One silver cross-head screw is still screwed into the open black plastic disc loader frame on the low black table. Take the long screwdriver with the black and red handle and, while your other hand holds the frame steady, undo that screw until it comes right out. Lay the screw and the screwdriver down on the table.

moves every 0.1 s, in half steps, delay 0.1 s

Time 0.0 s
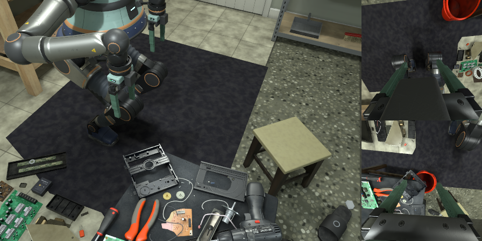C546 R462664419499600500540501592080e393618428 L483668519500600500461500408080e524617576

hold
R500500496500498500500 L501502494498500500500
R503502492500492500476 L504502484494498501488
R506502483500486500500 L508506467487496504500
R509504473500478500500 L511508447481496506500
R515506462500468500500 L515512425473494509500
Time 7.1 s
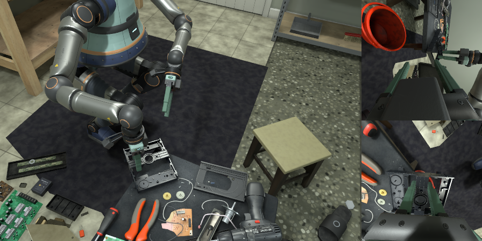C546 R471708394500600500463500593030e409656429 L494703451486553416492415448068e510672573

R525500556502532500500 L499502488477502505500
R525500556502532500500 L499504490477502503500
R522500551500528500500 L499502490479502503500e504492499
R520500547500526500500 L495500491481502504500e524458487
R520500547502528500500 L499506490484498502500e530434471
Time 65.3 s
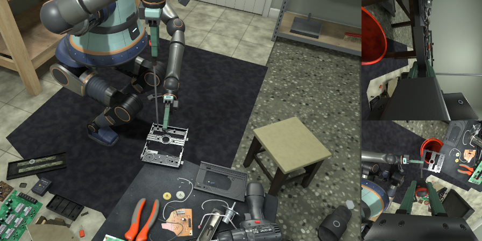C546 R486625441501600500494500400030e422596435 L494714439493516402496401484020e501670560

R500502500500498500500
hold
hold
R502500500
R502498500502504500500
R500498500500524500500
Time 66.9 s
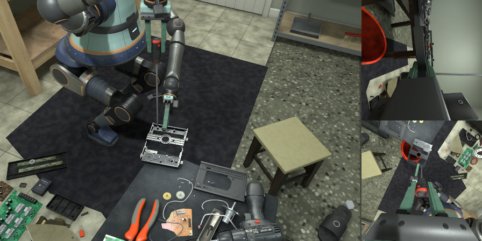C546 R487625441500600499400500494030e421590438 L494713439492516402497401484020e501670560

R502500498500600500500
R502500498500562500500e499490508
hold
hold
R500500500500500500500
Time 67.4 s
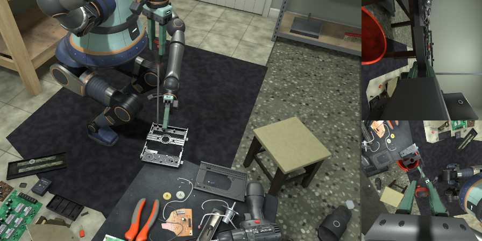C546 R488625441499600499425500567030e421588441 L494713439492516402497401484020e502670560

hold
hold
R500504500
R500506500500496500500
R498504500500478500500
R498504502500454500500
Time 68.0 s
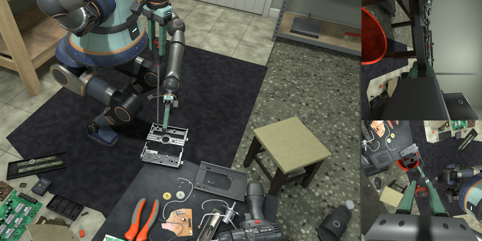C546 R488625441499600499425500566030e421588440 L494714439493516402496401484020e502670560

R498504502500424500500e501510492
R498504502500402502500
R498502500500394500500e501514490
R498504500500390500500
R498504500500390500500e499516490
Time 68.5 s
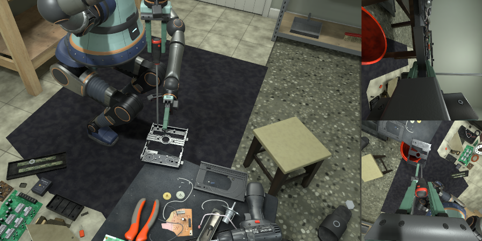C546 R487625442500600499401500490030e421591438 L494714439493516402496401484020e501670560

R498504498500390500500
R498504498500390500500e499516490
R498504498502390500500
R498502498502390500500e501514492
R499504496502396500500
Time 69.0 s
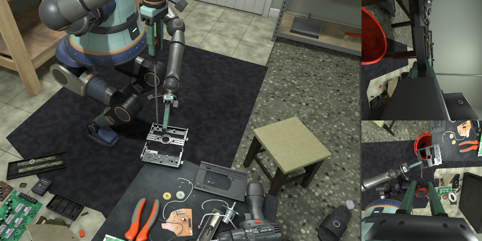C546 R487625441501600499457500410030e422595436 L494714439493516402496401484020e501670560

R500504498500436500500
R500504500500478500500
hold
hold
R500500500
R500498500500504500500
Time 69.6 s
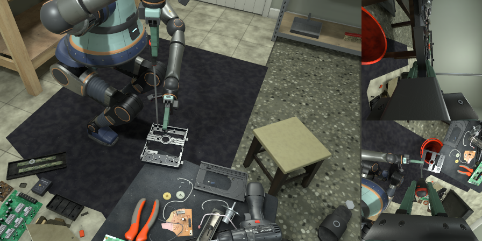C546 R486625441501600500495500400030e422596435 L494714439493516402496401484020e501670560

R500498500500522500500
R500500500500544500500e496492503
R502500502500570500500
R501500504500590500500e495488507
R502500502500600500500
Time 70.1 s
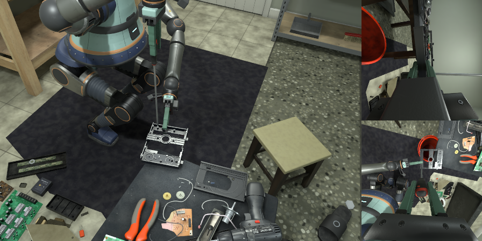C546 R487625441501600499463500407030e422595436 L494713439492516402497401484020e501670560

R502500502500602498500
R502500502500602500500e495486507
R502500502500600500500
R502500500500604500500e497484510
R502500500500604500500
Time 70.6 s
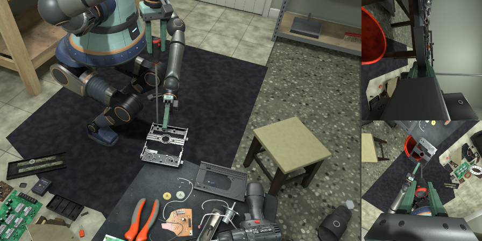C546 R487625442500600499403500476030e421592438 L494713439492516402497401484020e501670560

R502498500498602500500
R502500498500604500500e497484512
R502500498500602500500
R500498498498600500500
R500500498500602500500
